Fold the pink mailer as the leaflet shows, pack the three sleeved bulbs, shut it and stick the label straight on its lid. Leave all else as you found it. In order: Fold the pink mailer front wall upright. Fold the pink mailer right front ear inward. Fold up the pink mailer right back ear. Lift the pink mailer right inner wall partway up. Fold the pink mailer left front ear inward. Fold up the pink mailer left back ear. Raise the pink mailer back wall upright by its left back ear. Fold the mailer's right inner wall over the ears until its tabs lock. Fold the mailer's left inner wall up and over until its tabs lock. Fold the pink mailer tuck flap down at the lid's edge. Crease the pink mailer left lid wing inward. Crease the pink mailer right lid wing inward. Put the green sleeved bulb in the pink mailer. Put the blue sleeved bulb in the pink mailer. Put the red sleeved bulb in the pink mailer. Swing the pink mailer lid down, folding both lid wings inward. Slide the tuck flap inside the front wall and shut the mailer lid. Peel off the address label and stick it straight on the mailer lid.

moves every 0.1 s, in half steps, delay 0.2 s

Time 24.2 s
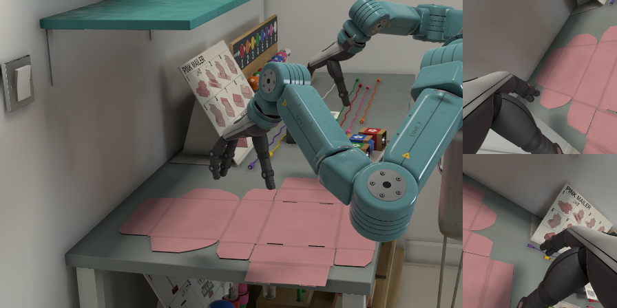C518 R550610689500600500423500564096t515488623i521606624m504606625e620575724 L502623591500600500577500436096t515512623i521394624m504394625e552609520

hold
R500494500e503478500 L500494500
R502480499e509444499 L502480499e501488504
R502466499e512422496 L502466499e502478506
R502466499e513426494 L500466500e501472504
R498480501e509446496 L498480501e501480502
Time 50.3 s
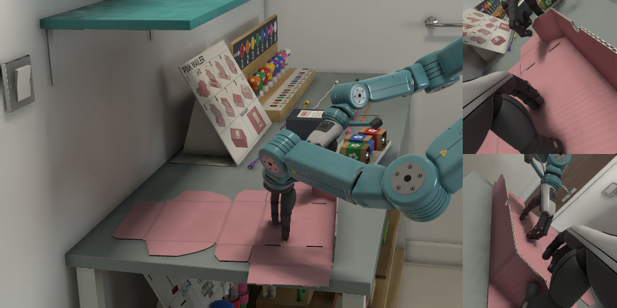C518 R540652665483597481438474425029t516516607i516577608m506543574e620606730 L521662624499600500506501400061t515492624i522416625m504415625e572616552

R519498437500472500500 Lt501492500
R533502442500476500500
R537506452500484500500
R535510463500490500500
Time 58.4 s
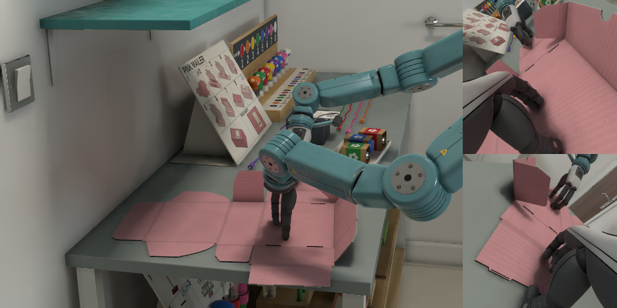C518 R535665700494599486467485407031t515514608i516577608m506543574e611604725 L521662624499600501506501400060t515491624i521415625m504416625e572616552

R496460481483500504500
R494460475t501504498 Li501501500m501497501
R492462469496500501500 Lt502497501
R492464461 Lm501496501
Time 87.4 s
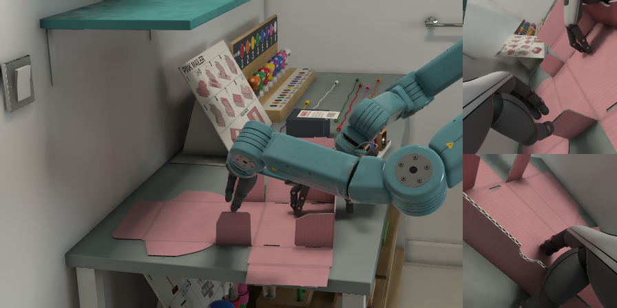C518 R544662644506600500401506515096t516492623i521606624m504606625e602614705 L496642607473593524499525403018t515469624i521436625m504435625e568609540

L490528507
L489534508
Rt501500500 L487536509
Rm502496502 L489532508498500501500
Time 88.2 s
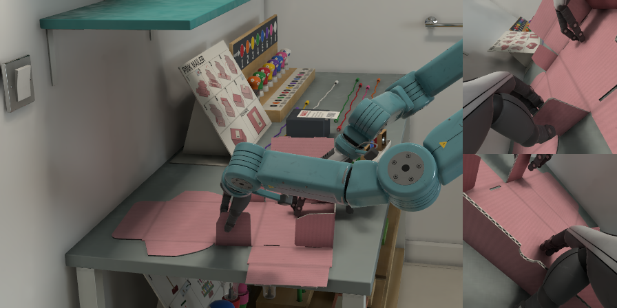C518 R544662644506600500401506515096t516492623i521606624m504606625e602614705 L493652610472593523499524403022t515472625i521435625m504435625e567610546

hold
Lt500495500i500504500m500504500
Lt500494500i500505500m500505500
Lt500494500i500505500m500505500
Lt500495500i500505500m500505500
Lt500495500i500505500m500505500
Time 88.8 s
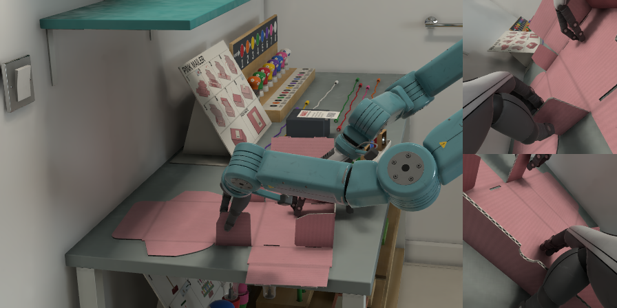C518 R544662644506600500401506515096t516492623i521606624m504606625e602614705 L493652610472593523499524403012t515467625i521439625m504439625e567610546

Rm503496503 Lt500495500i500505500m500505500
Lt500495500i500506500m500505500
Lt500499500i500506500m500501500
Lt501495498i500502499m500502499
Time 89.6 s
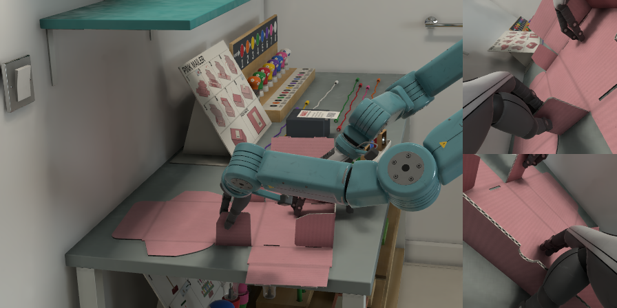C518 R544662644506600500401506515096t516492623i521606624m504606625e602614705 L493652610472593523499524403000t515460624i521448625m504445626e567610546

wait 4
L497500502
hold
hold
hold
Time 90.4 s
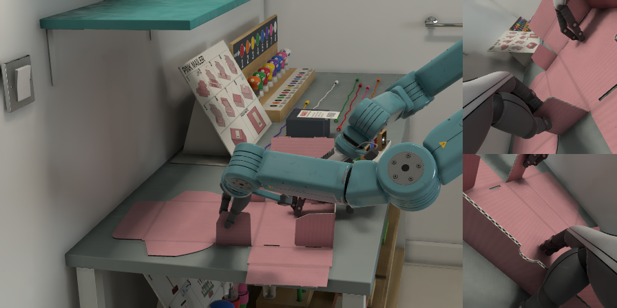C518 R545662644506600500401506515096t516492623i521606624m504607625e602614705 L493652610472593523499524403000t515460624i521448624m503445626e567610546

L512490499493506493500
L525480497487510489500
L529484496487508502500
L529490496491502519500
L530494498494500529500
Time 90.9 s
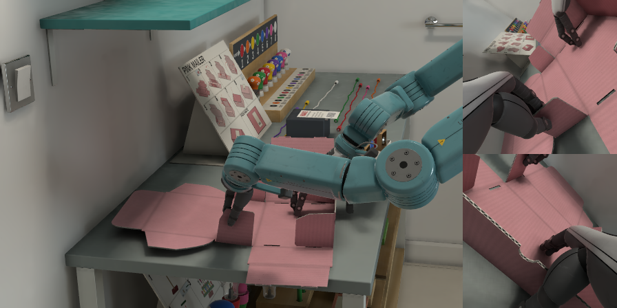C518 R544662644506600500401506515096t516492623i521606624m505606625e602614705 L496650609476595519495518402000t514460624i521448624m503445625e567609544

Rm500498502 L529496499496500532500
L527498500495500535500
Rm499500502 L527500500495502535500
L529504499497502534500
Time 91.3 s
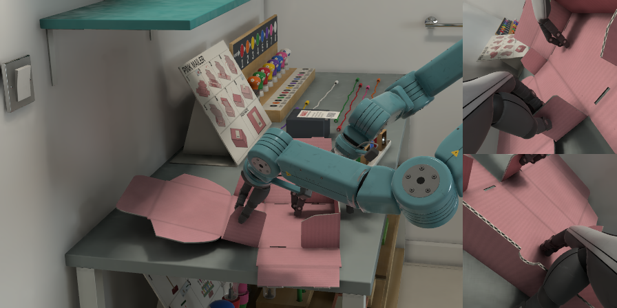C518 R545662644506600500401506514096t515492623i521606624m506604625e602614705 L502649608456589514492512401000t514460624i521447624m503446625e574615534

Rm499501502 L529506499497502534500
Rt501500500m499502502 L529510499494502533500
Rm498502502 L530514498494504533500
Rm498503501 L532518497495504531500
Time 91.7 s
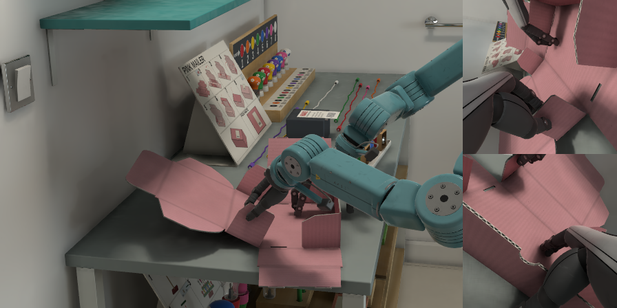C518 R545662644506600500401506514096t515492623i521606624m505604626e602614705 L506648608435575512489507401000t514460624i521447625m503446625e583619527

L534524496494502526500
Rm498503501 L537530496496496515500
Rm498504501 L537534496498488504500
L525530497
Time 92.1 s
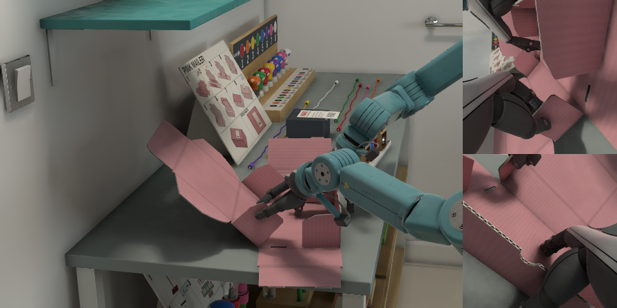C518 R545662643506600500401506514096t516492623i521606624m505604626e602614705 L512649608420559511487501401000t512460624i521447625m504446625e592624524

Lt508485495m501506497
Rm498504500
hold
hold
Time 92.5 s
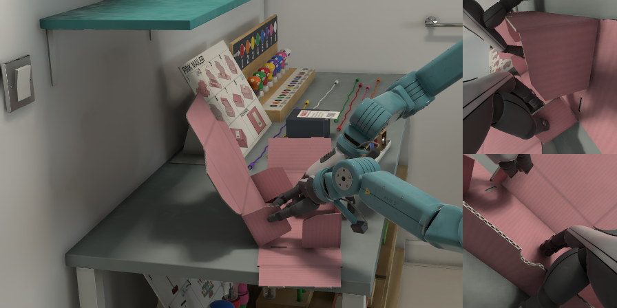C518 R545662643506600500401506513096t516492623i521606624m504605626e602614705 L516650607418557508491501400000t511459624i521446625m504446625e596627525

hold
Rm498504501
Lt509485495
Rm498505501
hold
L507522495498494497500
Rm499505500 L521526492498486497500
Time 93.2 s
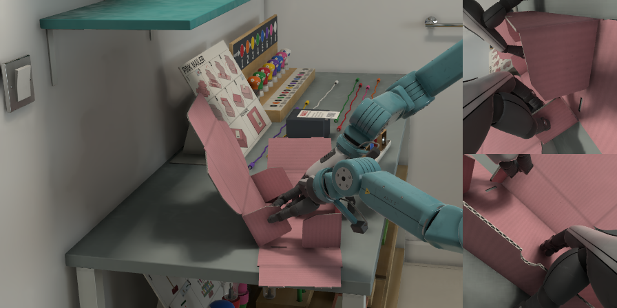C518 R545662643506600500401506513096t516492623i521606624m504606626e602614705 L516650607419557508491501400000t513459624i521447625m504447625e596627525

L530532491498482497500
Rm499506500 L527536490497484500500
L519536492497490507500
L511534495499496516500
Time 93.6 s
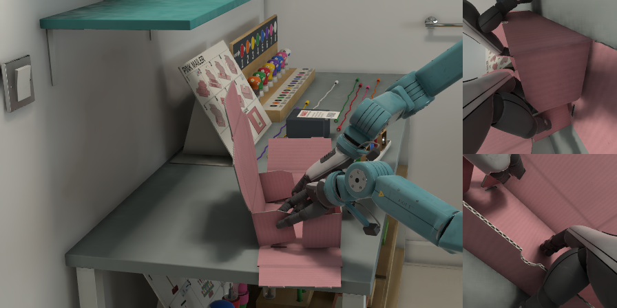C518 R545662643506600500401506513096t516492623i521606624m504606625e602614705 L521654606418557499501501400000t514460624i521447625m504446625e605633528

Rm498506500 L505530497499498516500
L500524497497498507500t507484494i500507498
hold
hold
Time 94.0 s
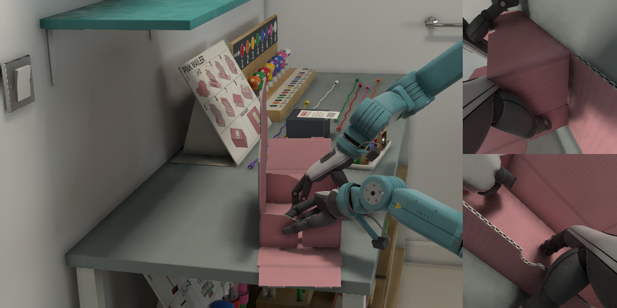C518 R545662643506600500401506513096t516492623i521606624m504606625e602614705 L523656605412548498503501400000t514460624i521447625m504446625e611635529

hold
Rm498506500
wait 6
R502504506t499508503i500496501m500497500
R502482506t499507502i500490501m500490500
R509452506t499504501i500487500m500487500
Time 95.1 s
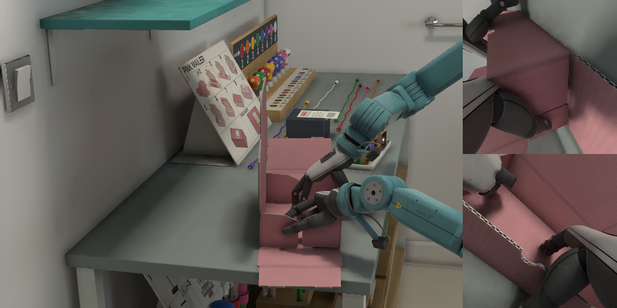C518 R546661643507600500401507514096t516493623i521604625m504608625e602614705 L523656605412548498503501400000t514460624i521448625m504446625e611635529

R520426503i500489500m500488500e486472515
R519410509499498498500t500498500i500490500m500488500e482464520 Lt508483493i499507497
R508402519498494501500t501517501i500492501m500495500e483460524
R498418536496484505500t500502500i500499500e502462545
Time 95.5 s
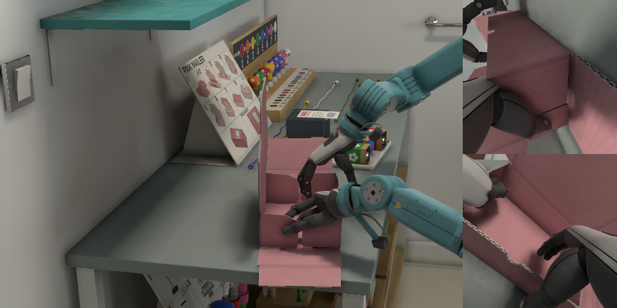C518 R549647645510600499401510513078t515497624i521589625m504591625e599609708 L523656605412548498503501400000t514460624i521448625m504447625e611635529

R493442549494474509500t500505499i500499499m500497500
R491466556492468513500i500500499
R489480554492466513500t500503499i500499500
R489488554492466513500t500508500i500495500m500497500
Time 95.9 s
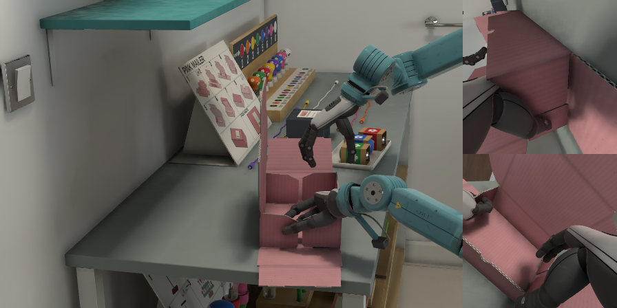C518 R548634654503600496400503496066t515505624i521585625m504587625e604602720 L522656605413548498503501400000t514460624i521448625m504447625e611635529

R489490554492464513500t500502500i500500501m500499500
R489490554490464514500i500501500
R488490555492466516500m500501500
R488490555492466516500
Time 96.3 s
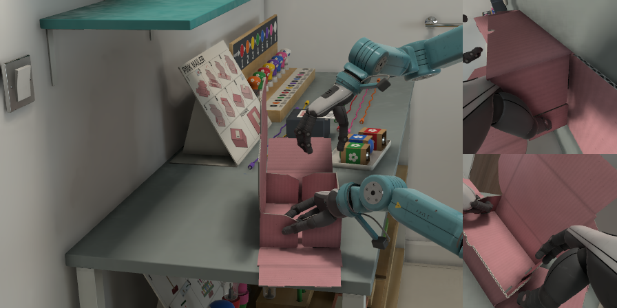C518 R546631665495599490405492471061t515509624i521584626m504585625e617597733 L522656605413548498503501400000t514460624i521448625m504447625e611635529

R488490555492466513500
R488490555492466513500
R488488555492466516500
R489488557492466516500
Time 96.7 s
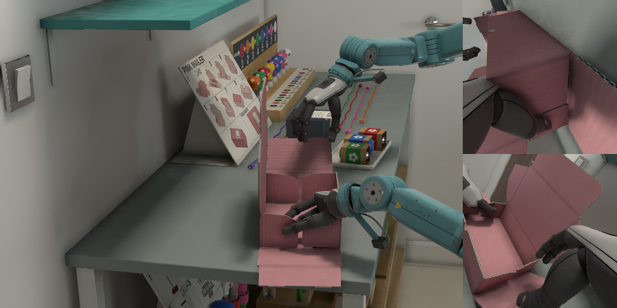C518 R544628677488598482416481449062t515508624i521585625m504585625e627591741 L522656605413548498503501400000t514460624i521448625m504447625e611635529

R488490555493464515500
R488490555493464515500
R488490553490464514500
R488492553490464514500
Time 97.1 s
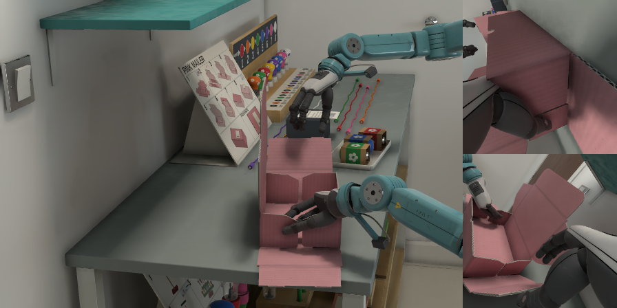C518 R541626689483595473434469431062t515508624i521585625m504585625e631590743 L522656605413548498503501400000t514460624i521448625m504447625e611635529

R488498553490464514500
R488514548489466515500
R487534544486468515500
R488562535482474513500
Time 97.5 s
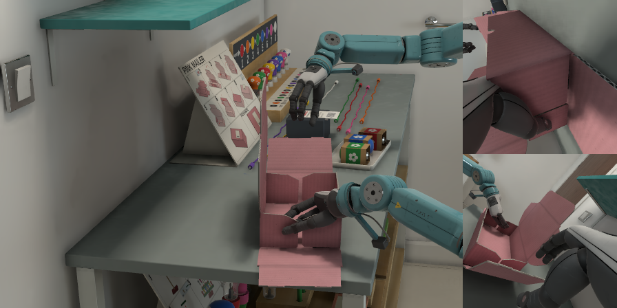C518 R539625699481590461458457421062t515508624i521585625m504585625e626594739 L522656605413548498503501400000t514460624i521448625m504447625e611635529

R491582529480478509500
R493582507479482508500
R491566480477486506500
R490542455479490505500
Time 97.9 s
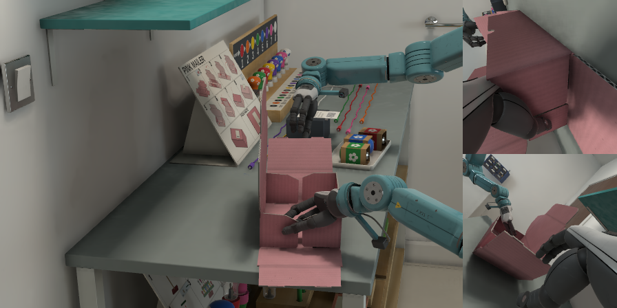C518 R538639704482581444476441423062t515508624i521585625m504585625e613602729 L522656605413548498503501400000t514460624i521448625m504447625e611635529

R492516440483496504500
R491496435488498504500e510520493
R491484435491494501500
R491482435493492500500
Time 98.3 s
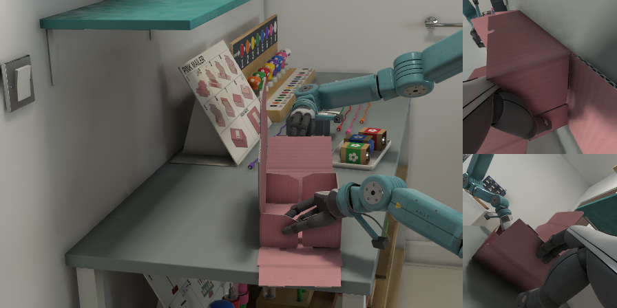C518 R536643692482572433482430430062t515508624i521585625m504585625e609607722 L522656605413548498503501400000t514460624i521448625m504447625e611635529

R490488434494494502500 Lt509482493i499506497
R488496435494494502500
R484502436491494501500i500501500
R480508438493494500500
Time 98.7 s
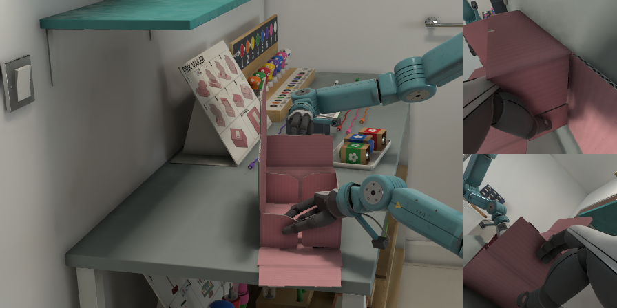C518 R534640678485568429486427433062t515508624i521585625m504585625e608609718 L522656605413548497503501400000t514460624i520448624m504447625e611635529

R478514442498492501500
R483514448507492500500
R489512456519494496500
R494510467529496496500e496486512
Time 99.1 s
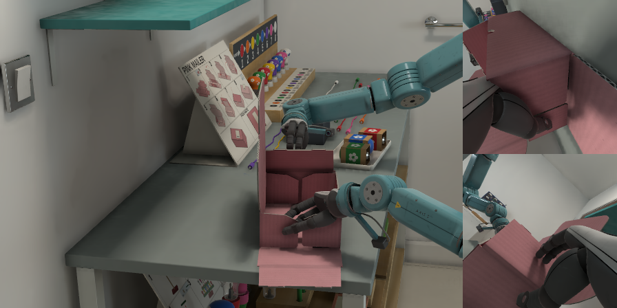C518 R531642666488567427490426434062t515508624i521585625m504585625e602610710 L522656605413548498503501400000t515460624i520447624m504446625e611635529

R497510478534498496500e501482522
R498510487527500496500
R498506494513500498500m500501501
hold
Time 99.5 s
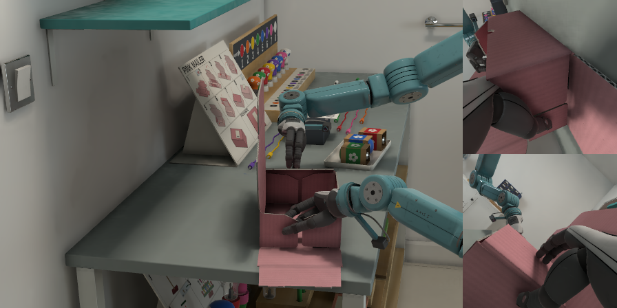C518 R530644661492581442490441420062t515508624i521585625m504585625e601607713 L522656605412548498503501400000t515460624i520447624m504446625e611635529

hold
R497504500503500500500t500502500i500499500
R497508495513498498500t500506500i500494500m500495500 Lt508473488i500513495m500509496
R497512492525496497500 Lt510462478i499521490m501513493
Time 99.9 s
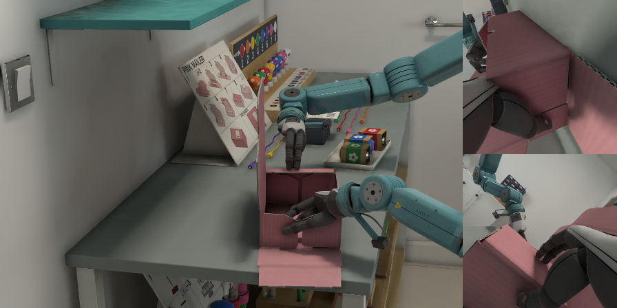C518 R530644661492582444490443418062t515508624i521585625m504585625e602607713 L522656605413548498503501400000t515460624i520447624m504446625e611635529

R498516494531496495500t500505500i500495500 Lt510461477i499522489
R498518497532498497500t500499500i500495500m500495500 Lm501514492
R499518498531500502500i500495500m500495500
R499518498529502509500t500506500m500498500
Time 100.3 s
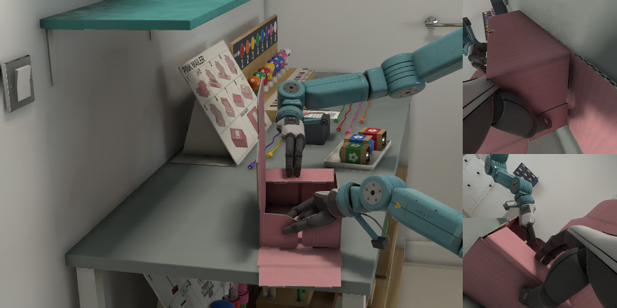C518 R530647660495592461491461409053t515513624i521579625m504582625e599603714 L522656605412548498503501400000t515459624i520448625m505447624e611635529

R498518501529502514500
R498518501530502515500t500508500i500496500m500499500
R497518502526504519500t500506499i500496499m500497499
R497520502519504523500t500505499i500495499e517496524
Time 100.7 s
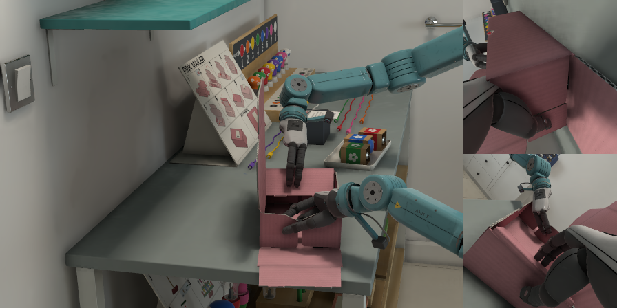C518 R530651661486597482492481402045t516519624i521576625m504580625e601601717 L523656606413549498503501400000t514459624i520448625m502447624e611635529

R498520504516504526500t500504500m500497500
R498518504514504527500i500496500m500498500
R498518504511502526500t500502500m500498500
R498518504508502529500t500503500i500496500m500497500
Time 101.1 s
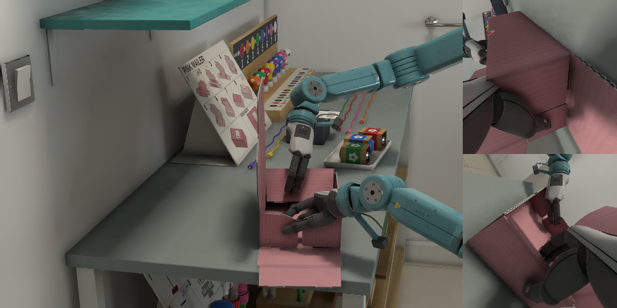C518 R529654662468595495491492401036t516524624i521573624m504576625e605601722 L523656606413549498503501400000t514459624i520448625m502447624e611635529

R497516507505502528500
R497516507504502527500t500503500i500496500m500498500
R496516508503502525500t500504499i499495500m500497500
R497514510503502522500t500504499i499493500
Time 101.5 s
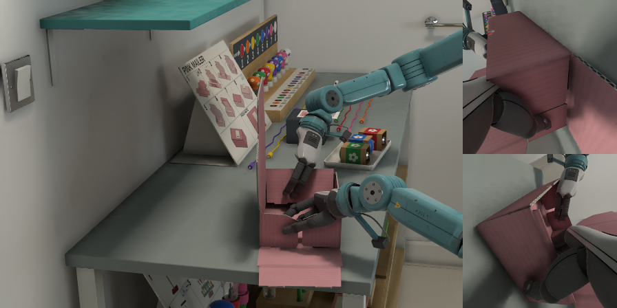C518 R528657663450586500491494401031t516527624i521572625m504573625e611604725 L523656605413549498503501400000t514459624i520448625m502447624e611635529

R497514510503502522500t500505499i500492499m500497500
R496516508502502520500t500504499i500491498
R496516508t500504499i500491498m500498499
R496516508502500503500t500504499 L499520496498500501500
